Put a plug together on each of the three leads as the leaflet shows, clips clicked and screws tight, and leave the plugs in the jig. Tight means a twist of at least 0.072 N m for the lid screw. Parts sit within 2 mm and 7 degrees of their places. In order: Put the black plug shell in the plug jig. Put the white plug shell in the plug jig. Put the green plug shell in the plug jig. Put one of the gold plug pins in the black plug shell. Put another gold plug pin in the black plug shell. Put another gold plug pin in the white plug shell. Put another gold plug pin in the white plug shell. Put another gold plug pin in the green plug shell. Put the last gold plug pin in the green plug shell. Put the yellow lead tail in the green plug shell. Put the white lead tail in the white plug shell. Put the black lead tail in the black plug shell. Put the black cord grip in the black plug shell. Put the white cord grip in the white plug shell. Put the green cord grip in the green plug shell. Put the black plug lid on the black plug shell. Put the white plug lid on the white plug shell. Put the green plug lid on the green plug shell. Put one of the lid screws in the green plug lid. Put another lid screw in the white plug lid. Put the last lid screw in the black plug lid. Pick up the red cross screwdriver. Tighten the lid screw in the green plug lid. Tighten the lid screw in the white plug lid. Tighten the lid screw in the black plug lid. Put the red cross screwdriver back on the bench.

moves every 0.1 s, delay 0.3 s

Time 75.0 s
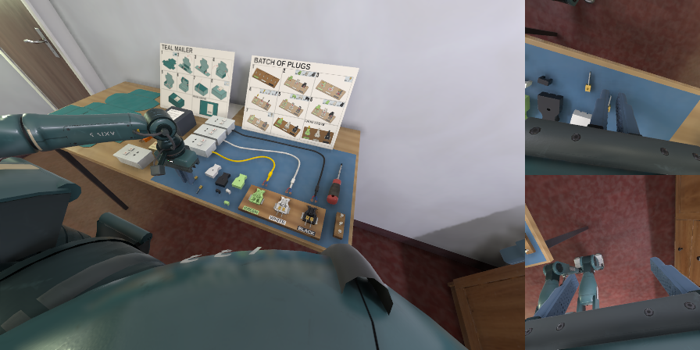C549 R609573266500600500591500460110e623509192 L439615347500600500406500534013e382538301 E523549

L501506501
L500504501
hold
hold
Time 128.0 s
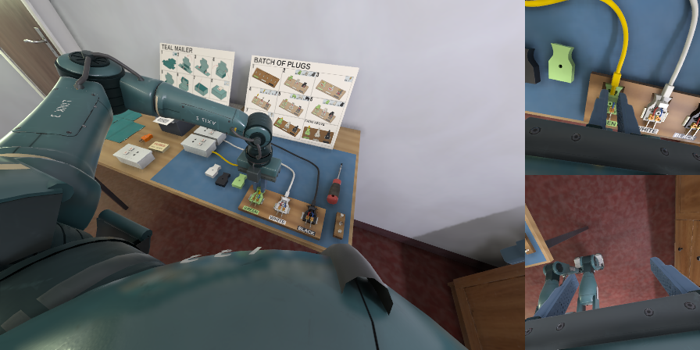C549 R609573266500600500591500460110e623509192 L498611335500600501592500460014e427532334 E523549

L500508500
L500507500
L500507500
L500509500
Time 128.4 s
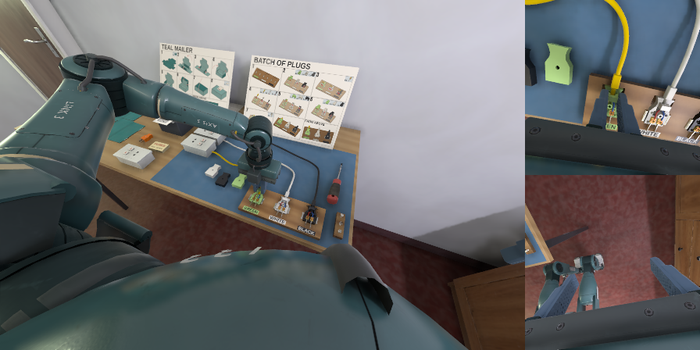C549 R609573266500600500591500460110e623509192 L498614335500600501592500460014e427533334 E523549

L500511500
L500511500
hold
L500506499
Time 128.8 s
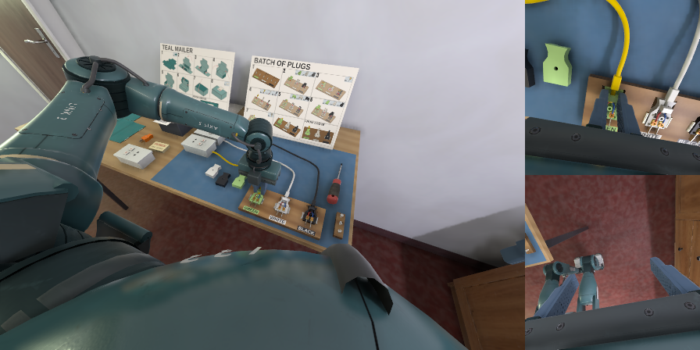C549 R610573266500600500591500460110e623509193 L498615335500600501592501460015e428534335 E523549

L500502499
L500499499
L500497499
L500496499
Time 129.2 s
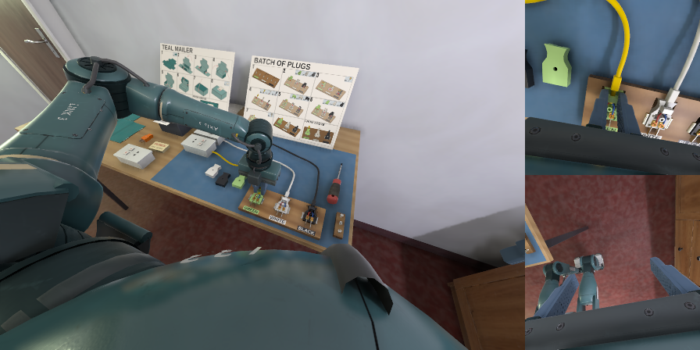C549 R609573266500600500591500460110e623509193 L498615335500600501592501460014e428534335 E523549

hold
hold
L500496499499500500510
L500496499499500500506
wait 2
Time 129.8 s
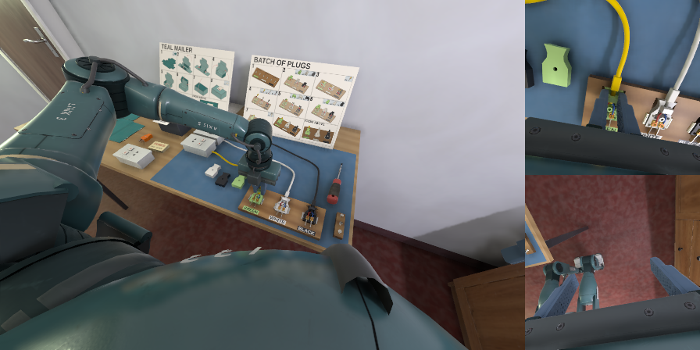C549 R609573266500600499591500460110e623509192 L498615335500600501592500460014e427534334 E523549

L500497501
L500490501
L493488504
L482491509500499500500
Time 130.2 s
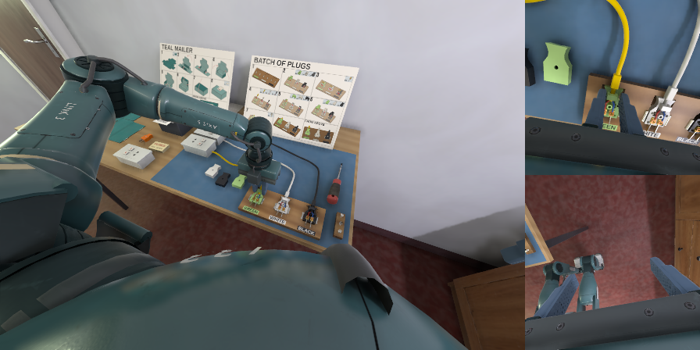C549 R610573266500600500591500460110e623509192 L498614335500600500592500460020e427534334 E523549

L470496516e472496489
L462499521500499500500e468497486
L458500523500498500523
L456500524500498500500
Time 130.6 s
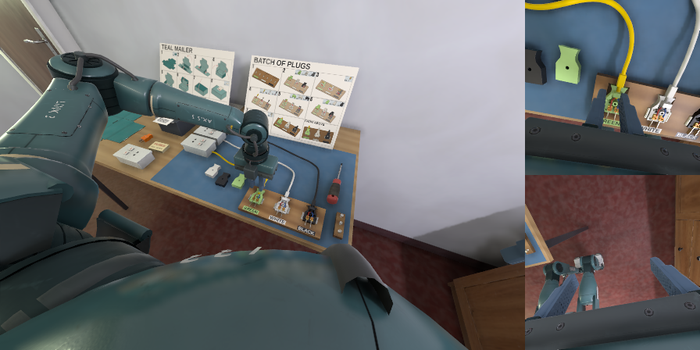C549 R609573266500600500591500460110e623509193 L494610337500600500592500460020e423532333 E523549

L459501522500498500500
L466501519
L476504513500499501500
L487509507
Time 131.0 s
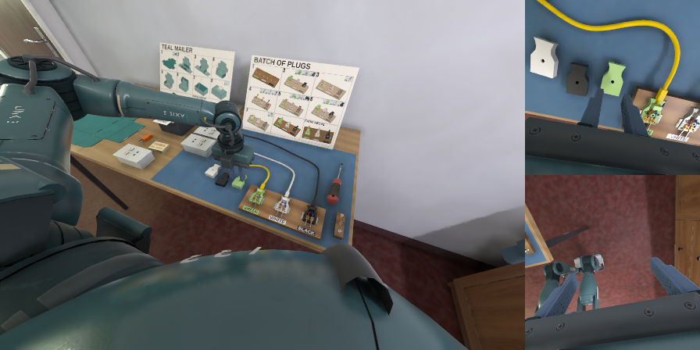C549 R610573266500600500591500460110e623509192 L478610347500600500593500463033e408532326 E523549

L495510503
hold
L500501500
hold
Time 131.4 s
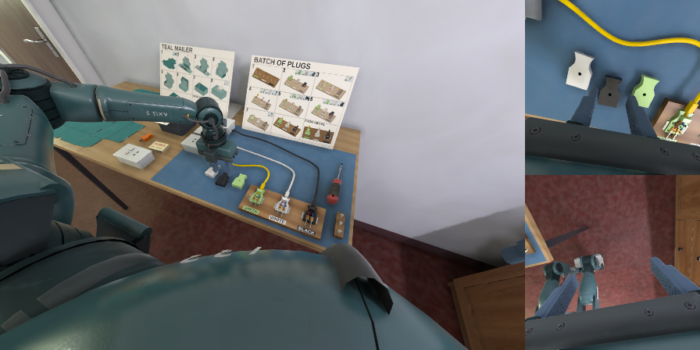C549 R609573266500600500591500460110e623509192 L467612353500600500593500464043e402534322 E523549

hold
L499503496
L498506493
L497508492
L498508493
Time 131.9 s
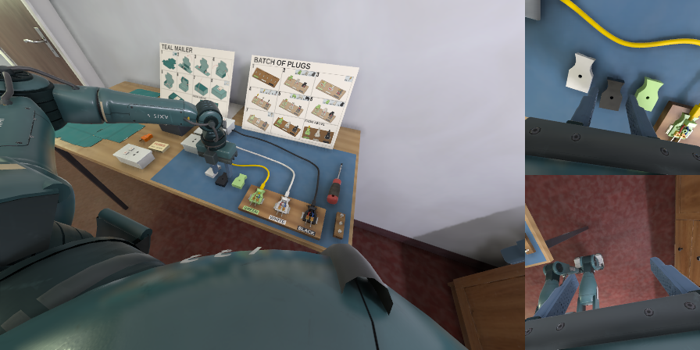C549 R609573266500600500591500460110e623509192 L466613353500600500593500464043e402534322 E523549

L499508495
L499508498
L500507500
L500506500
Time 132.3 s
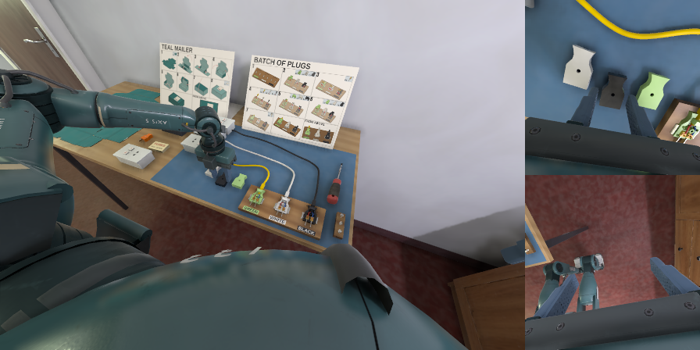C549 R609573266500600500591500460110e623509192 L466616350500600500593500464043e401535321 E523549

hold
hold
L500500500500500500460
L500500500500500500460
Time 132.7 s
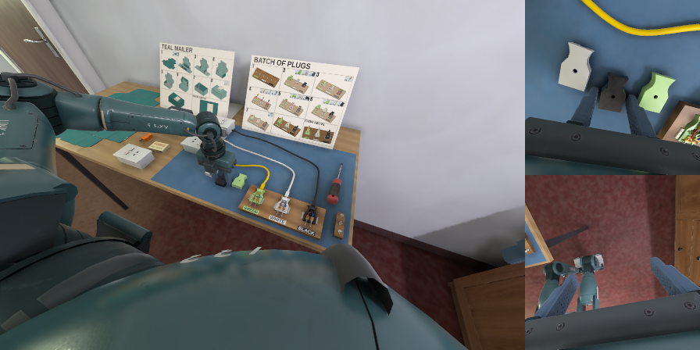C549 R609573266500600500591500460110e623509192 L465619349500600500593500464043e401536321 E523549

L500500500500500500461
hold
L500499500
L500493500
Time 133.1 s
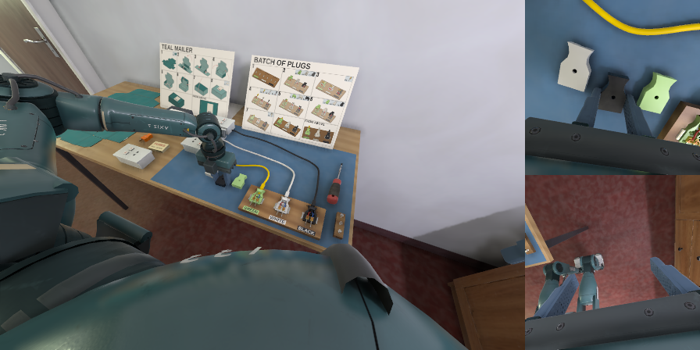C549 R609573266500600500591500460110e623509192 L465619349500600500593500464035e401536321 E523549

L501486500e498492498
L507478497
L515475493
L528481486
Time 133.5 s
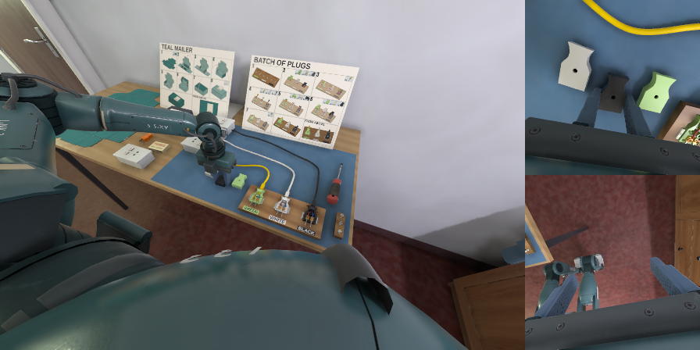C549 R609573266500600500591500460110e623509192 L465618349500600500593500464035e401536321 E523549

L539491480500501500500
L545498476
L547500476
L546500476500501499500e540496519
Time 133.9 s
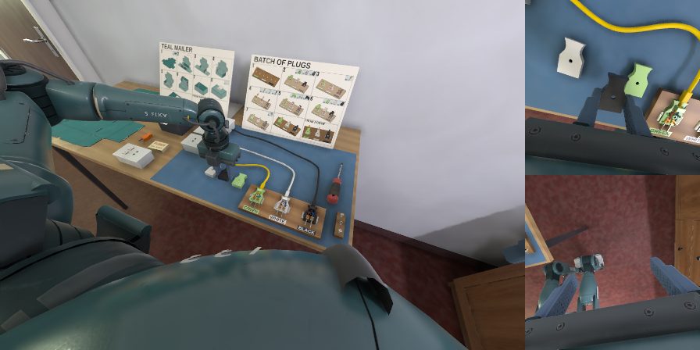C549 R609572266500600500591500460110e623509192 L472609346500600500593500464034e404532323 E523549

L547500476e545496518
L546500476500501500500e546499515
L546501476e548499512
L546500476500501500500
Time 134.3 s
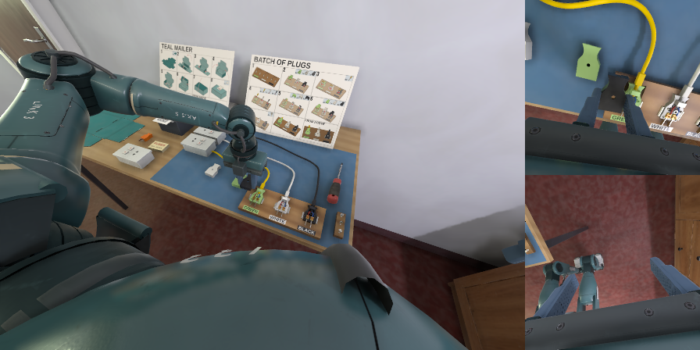C549 R609572266500600499591499460110e623509192 L491608336500600500593500463034e419531331 E523549

L546498477500501499500
L545500476
L544500478500501499500
L539500480
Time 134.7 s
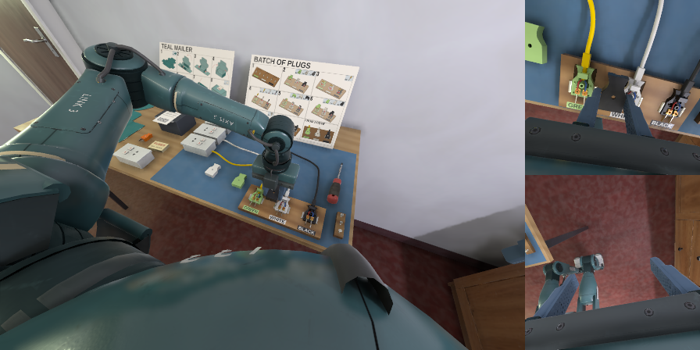C549 R609572266500600500591500460110e622509192 L510608325499600501592501462034e440530336 E523549

L532501483
L520505489
L510507495500501500500
L503506499
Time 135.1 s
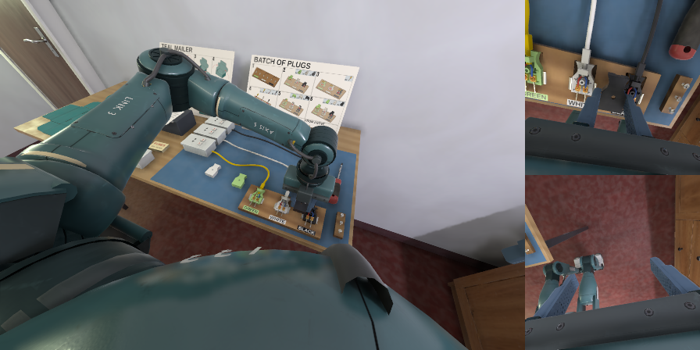C549 R609572266500600500591500460110e622509192 L529608315500600501592501460034e460532336 E523549

hold
L500500500
hold
L500500500
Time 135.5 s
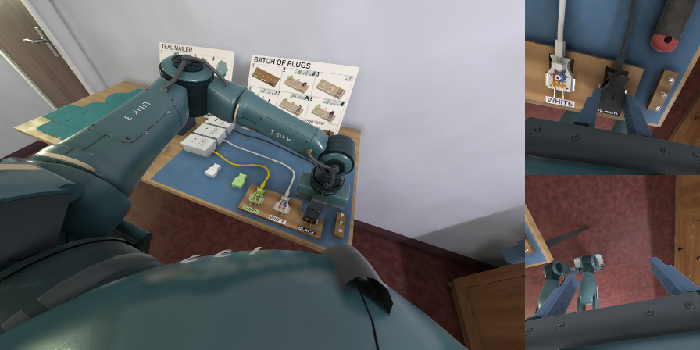C549 R609572266500600499591500460110e623509192 L534611312500600501592501460034e466534335 E523549

L500503501
L500505502500500499500
L500506501
L500506500
L500506500
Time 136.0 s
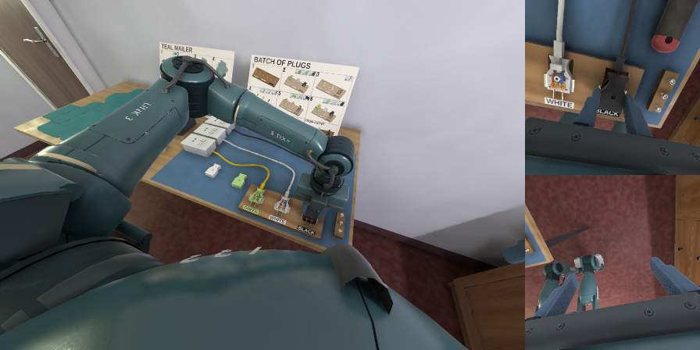C549 R609572266500600500591500460110e623509192 L535611313500600501592500460034e466534335 E523549

L500505500
L500503500
hold
hold
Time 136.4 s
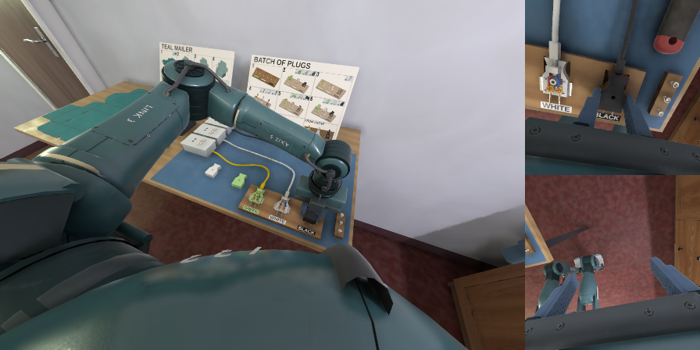C549 R609572266500600500591500460110e623509192 L535614313501600501592500460034e466536335 E523549

L500501500500500500510
L500501500500500500506
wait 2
L500496500
L500490500
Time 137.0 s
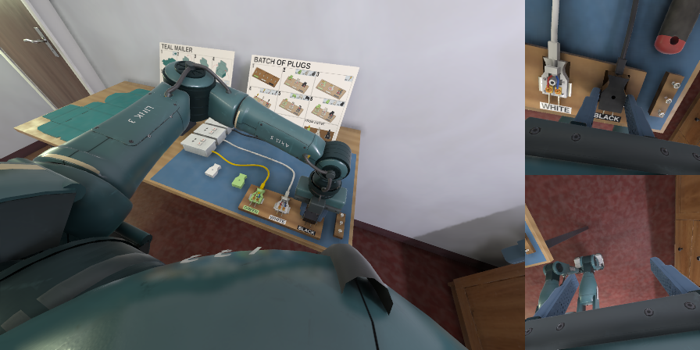C549 R609572266500600500591500460110e623509192 L535614313500600501592500460043e466536335 E523549

L494485504
L484485510
L473489518500501500500e470489504
L463495524e459493504
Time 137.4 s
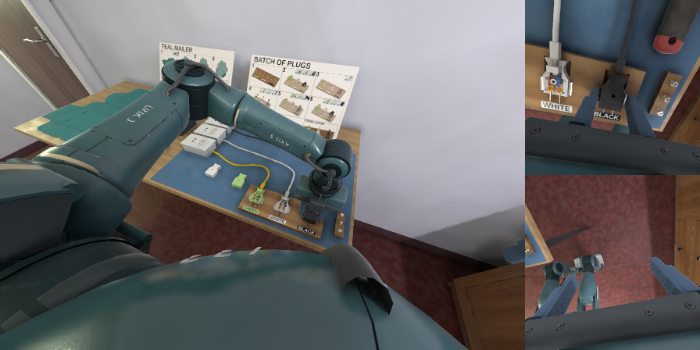C549 R609572266500600500591500460110e623509192 L535612313500600501592500460040e466535335 E523549

L457499527500501500503e452496502
L454501528e450498499
L456500528500502501500e452498496
L455500529e455498493
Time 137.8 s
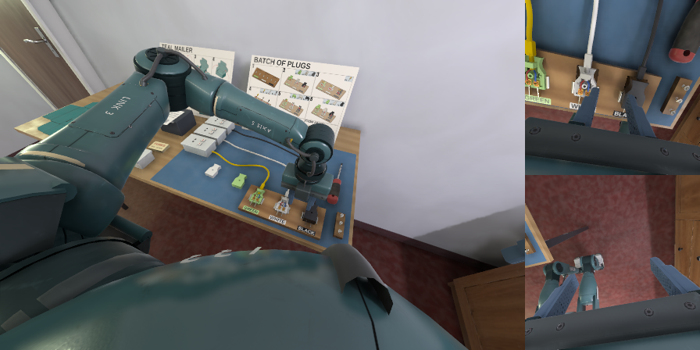C549 R610573266500600500591500460110e623509192 L524608320501600501591500459040e454532337 E523549

L455501528500501501500e457500490
L455500528500501500500e456501487
L455500528e458502485
L455500529500501501500e462499484
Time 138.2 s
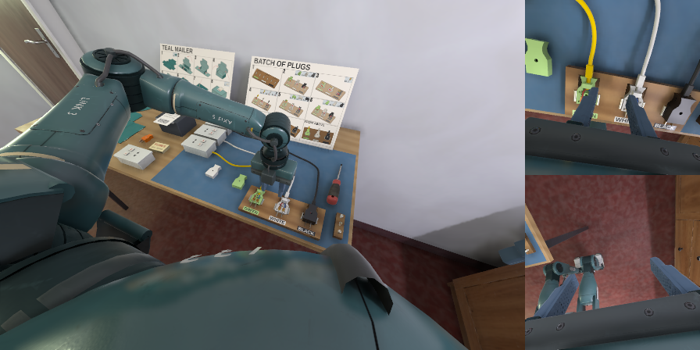C549 R609573266500600500591500460110e623510193 L505609332500600500590500457043e433532336 E523549

L455500529500502501500
L455500528
L455500528
L455500528501501500500
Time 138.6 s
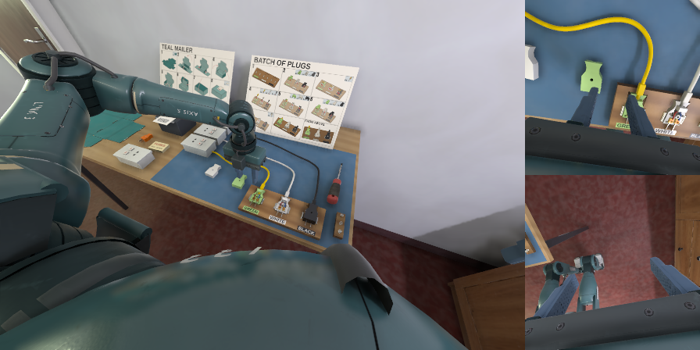C549 R609572266500600500591500460110e623509192 L486608344500600500590500456043e415531329 E523549

L459502526
L465504522500501501500
L476508515
L488512507e500501500
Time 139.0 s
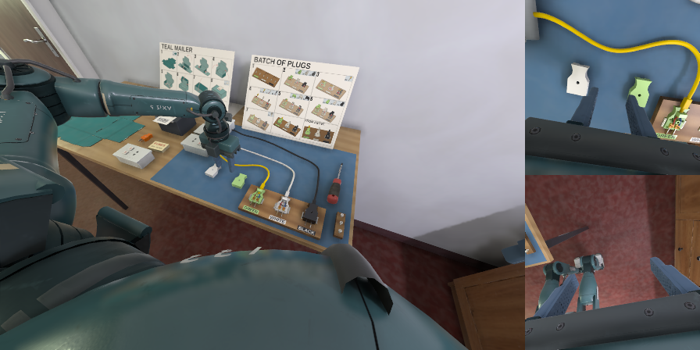C549 R609572266500600500591500460110e623509192 L467608357501600500589500454043e403533322 E523549

L496511503
L500505501
hold
hold
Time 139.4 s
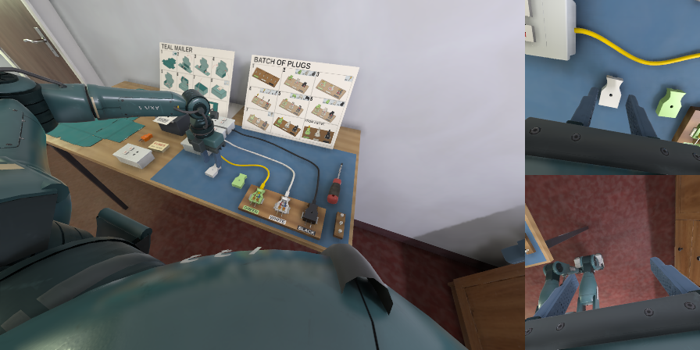C549 R610572266500600500591500460110e623509192 L456611363500600500588500453043e399534320 E523549

hold
L499502496
L497505492
L497508491
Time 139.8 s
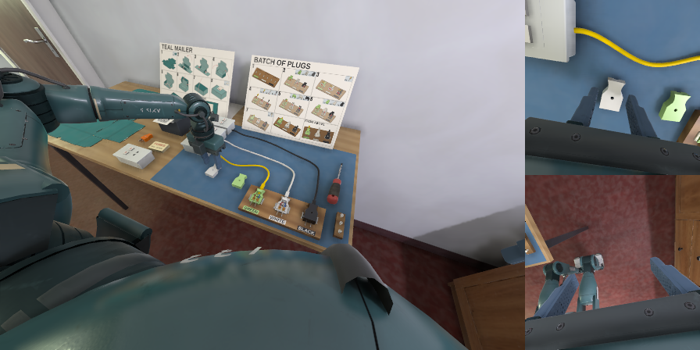C549 R609572266500600500591500460110e623509192 L456613364500600500588500453043e400534320 E523549

L497508493
L498508496
L499508498
L500507499
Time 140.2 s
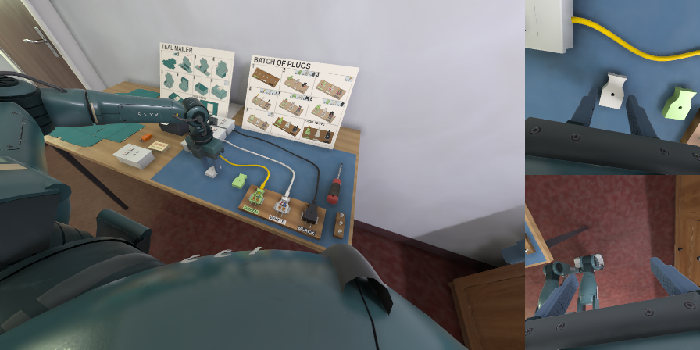C549 R609572266500600500591500460110e623509192 L455615361500600500588500453043e398535319 E523549

L500505500
L500503500
hold
hold
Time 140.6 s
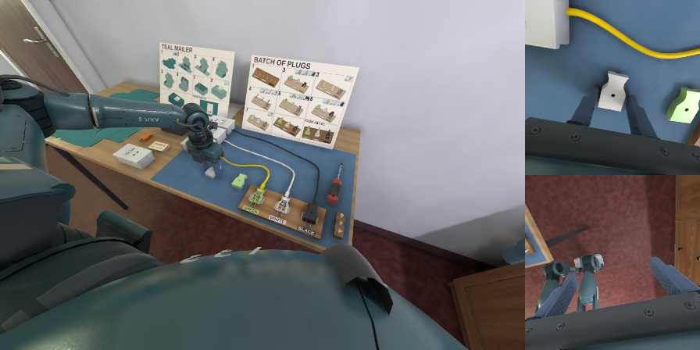C549 R609572266500600500591500460110e623509192 L455618360500600500588500453043e398536318 E523549

L500500500500500500460
L500500500500500500460
L500500500500500500461
hold
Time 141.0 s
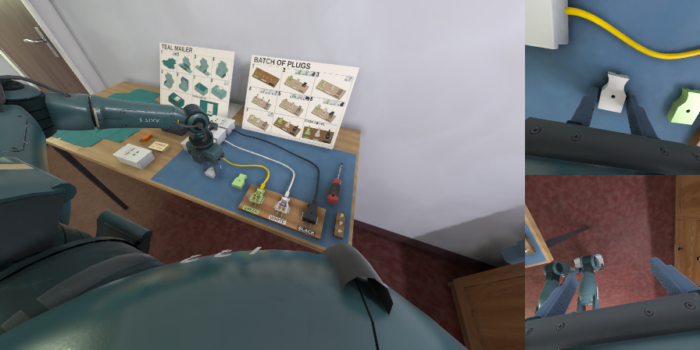C549 R609572266500600500591500460110e623509192 L455619360500600500588500453043e398536319 E523549

L500499500
L500493500
L501484499
L506475496
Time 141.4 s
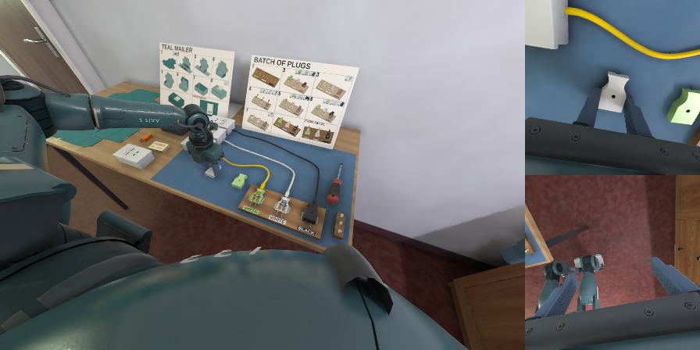C549 R609572266500600500591500460110e623509192 L455619360500600500588500453035e398536319 E523549

L514472492
L528480483500499500500
L540491475e518491514
L546498471500498500500
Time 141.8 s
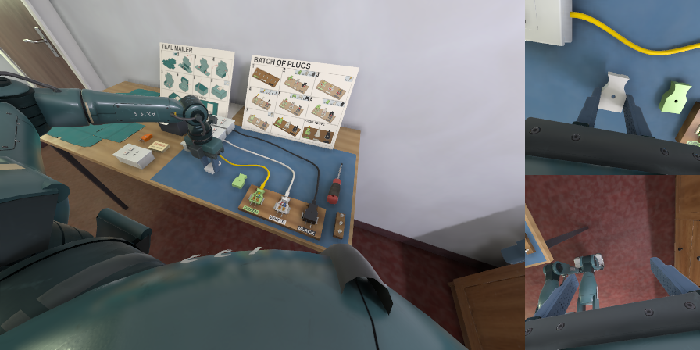C549 R609572266500600500591500460110e623509192 L457611359500600501588500453034e397535318 E523549

L547499471
L547500471
L548500471499498499500
L548500470
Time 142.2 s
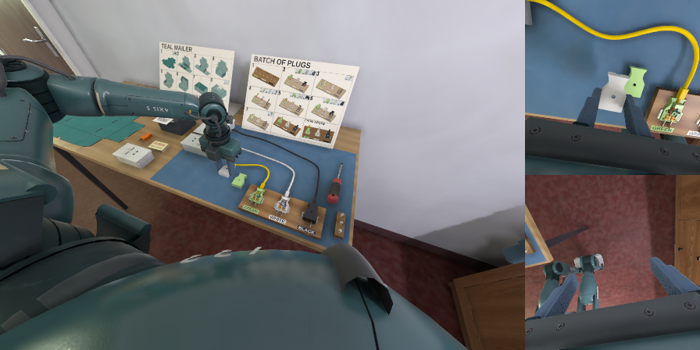C549 R609572266500600499591500460110e622509192 L473607348499600501589501455034e403531323 E523549

L547500471500498500500
L547500471e547497516
L545500472500498499500e547497512
L541501474
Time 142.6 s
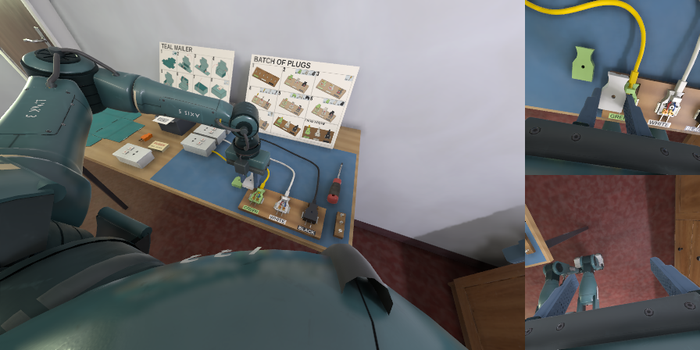C549 R609572266500600500591500460110e622509192 L493607335500600500590500457034e419530331 E523549

L533503479
L521507487500499500500
L509511494
L502508499
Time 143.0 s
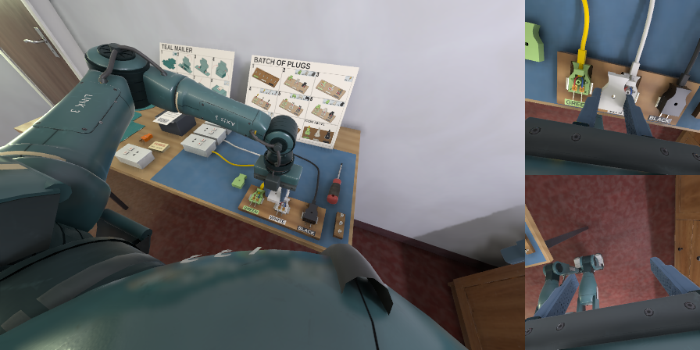C549 R609573266500600499591500460110e623509193 L511608323500600501591501459034e438530336 E523549

L500503500
hold
L500500500
hold
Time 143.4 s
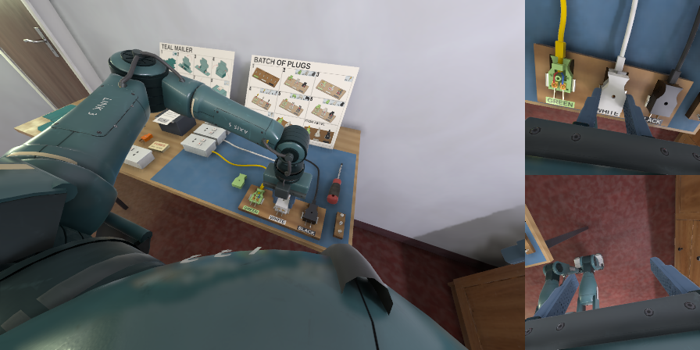C549 R609572266500600499591500460110e623509192 L515611321500600501592501460034e446532337 E523549

L500502500499500500500
L500505500
L500506500
L500506500
L500505500
L500505500
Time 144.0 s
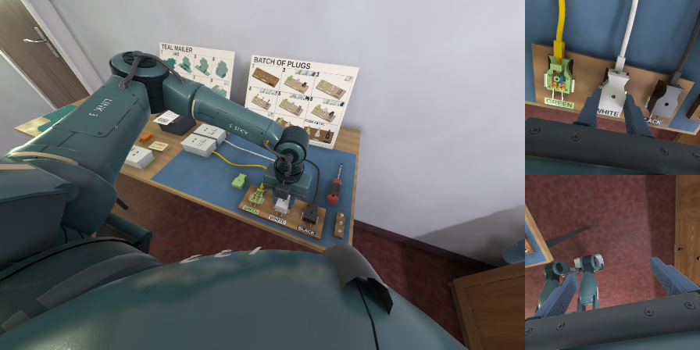C549 R609572266500600500591500460110e623509192 L515612321500600500592500460034e445533337 E523549

hold
hold
L500501500500501500510
L500501500500501500506
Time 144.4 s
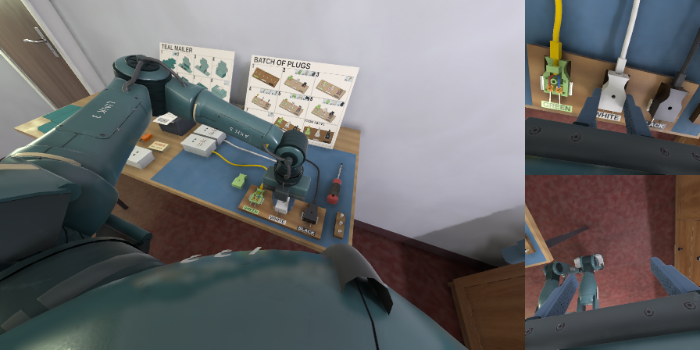C549 R609572266500600500591500460110e623509192 L515614321500600500592500460034e446534337 E523549

hold
hold
L500499500
L500494500
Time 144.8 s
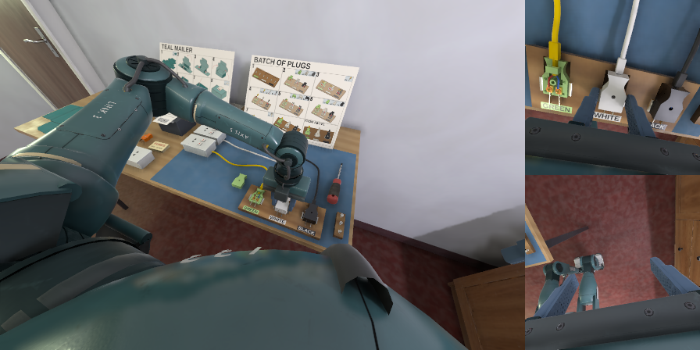C549 R609572266500600500591500460110e623509192 L515614321500600500591500459041e446534337 E523549

L499488501
L491485507
L482487515
L472493524
L466498529500500500503e463497493
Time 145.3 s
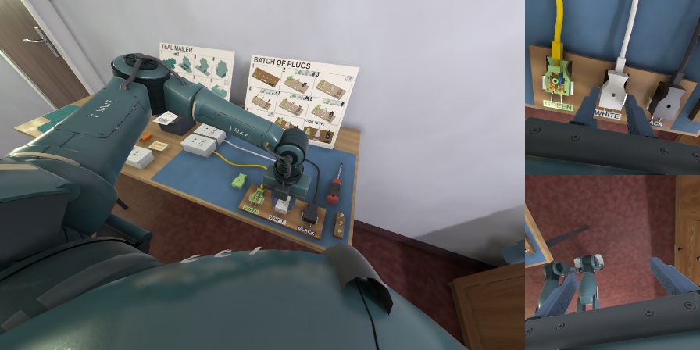C549 R609572266500600500591500460110e623509192 L515612321500600500591500459040e445533337 E523549

L462500532e463498491
L462500533e462498489
L461500534e465499488
L463501532
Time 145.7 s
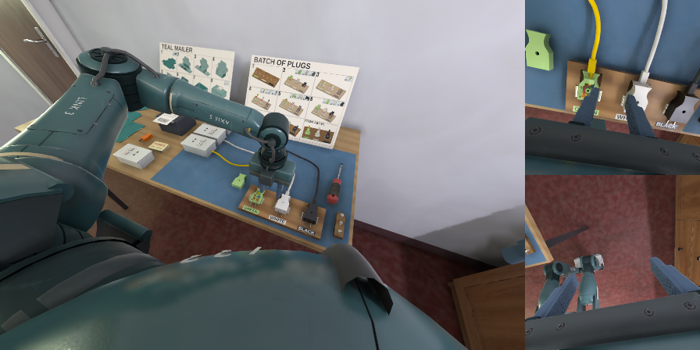C549 R609572266500600500591500460110e623509192 L504608330500600500591500459041e432531335 E523549

L468503527
L475507520
L485510513
L494512505
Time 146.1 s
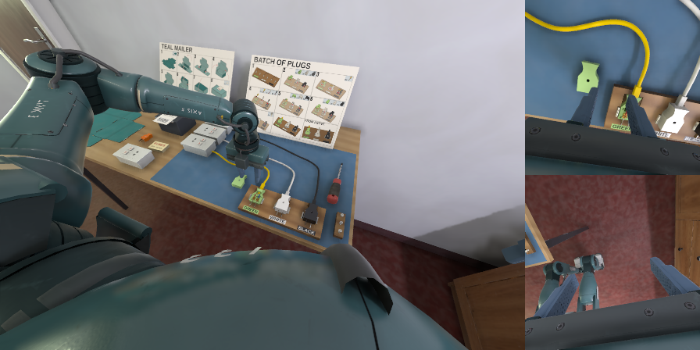C549 R610572266500600500591500460110e623509192 L488608345500600500591500459043e417531330 E523549

L499508501
hold
hold
hold
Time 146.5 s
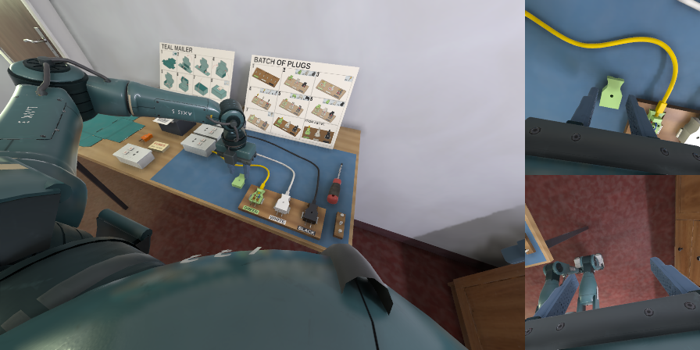C549 R609572266500600500591500460110e623509192 L481612351500600500591500459043e413533329 E523549

hold
L499503496
L498506492
L497508491500499500500
L497507494
L498508496
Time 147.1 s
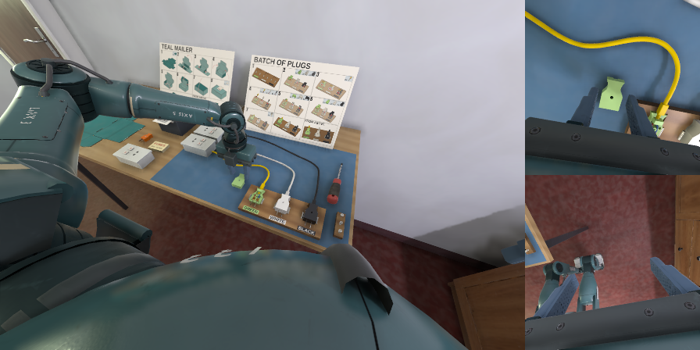C549 R609572266500600500591500460110e623509192 L481613350500600500591500459043e413533329 E523549

L499508498
L500507499
L500505500
hold
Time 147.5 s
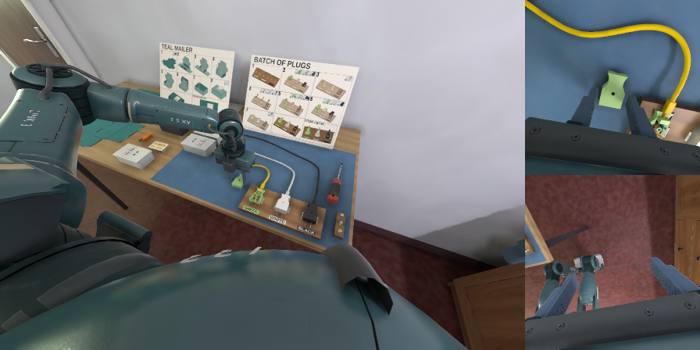C549 R609572266500600500591500460110e623509192 L480616347500600500592500460043e412535328 E523549

hold
L500500500500500500460
L500500500500500500460
L500500500500500500462
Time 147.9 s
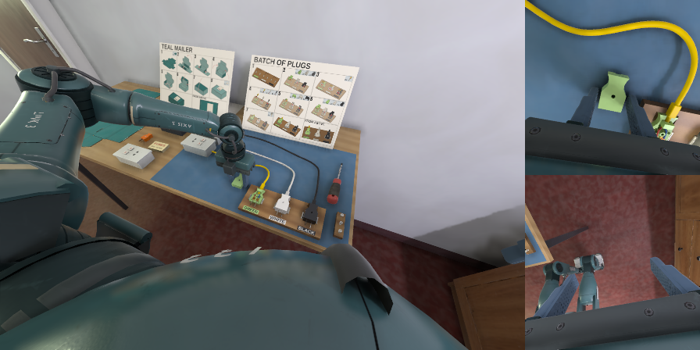C549 R609572266500600500591500460110e623509192 L480619347500600500592500460043e412536328 E523549

hold
L500499500
L500493500
L501485499
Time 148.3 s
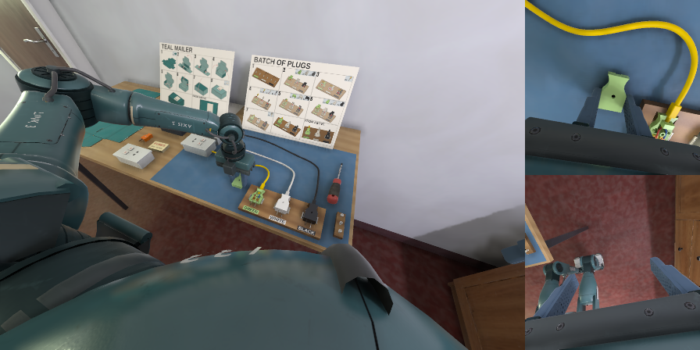C549 R609572266500600500591500460110e623509192 L480619347500600500592500460035e412536328 E523549

L505476495
L510473488e501486500
L521480477
L530491468
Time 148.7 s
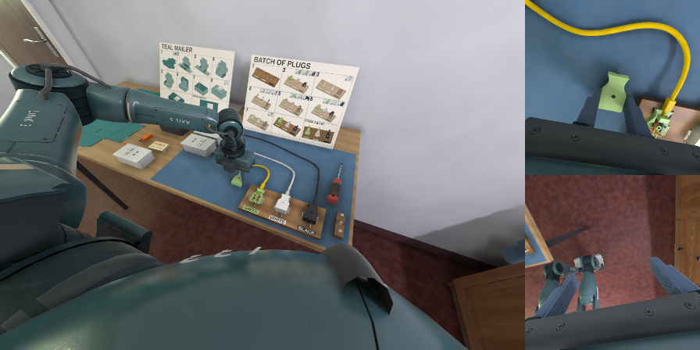C549 R609572266500600500591500460110e623509192 L480614347500600500592500460034e412535328 E523549

L531498467
L526502471
L516507482
L508511492
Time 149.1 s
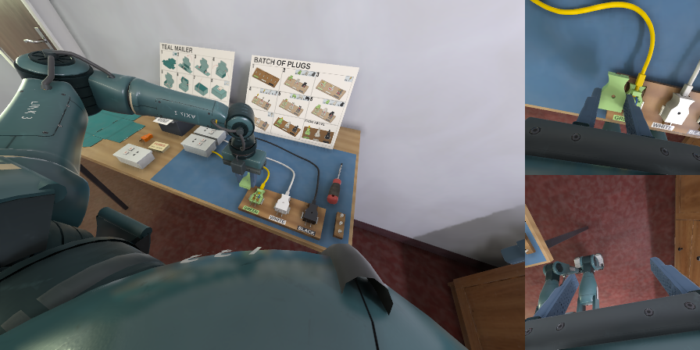C549 R609573266500600500591500460110e623509192 L490607336500600501592501460034e416531330 E523549

L502508497
hold
L500500500
hold
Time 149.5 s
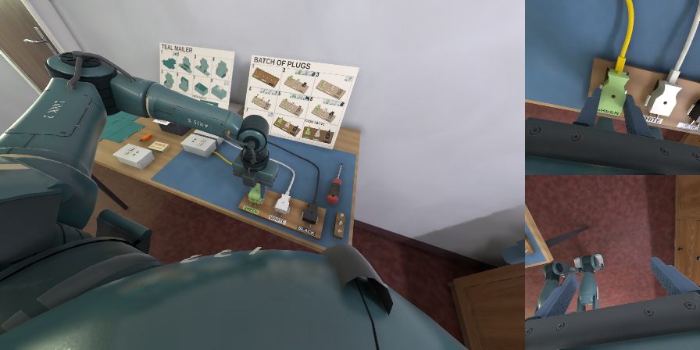C549 R609572266500600499591500460110e623509192 L496611329500600500592500460034e424532333 E523549

hold
L500502500
L500505501499500500500
L500506501
L500506500
L500505499
